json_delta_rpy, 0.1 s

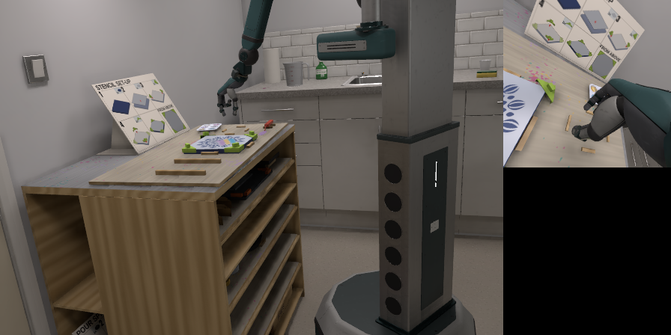R 581 240 952, -8 5 -100, 96 29 -6, 24, tips 15 19 125, 15 72 125, 6 43 74. Base. Camera -869 1216 1227, 77 -57 -28, -61 -79 -9

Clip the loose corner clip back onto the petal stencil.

{"arm": {"position": {"x": 3.8, "y": 23.4, "z": -5.0}, "rotation": {"roll": 2.3, "pitch": 2.4, "yaw": -3.5}, "grip": 0.16, "thumb": {"thumb_x": -0.1, "thumb_y": -1.3, "thumb_z": -0.5}}}
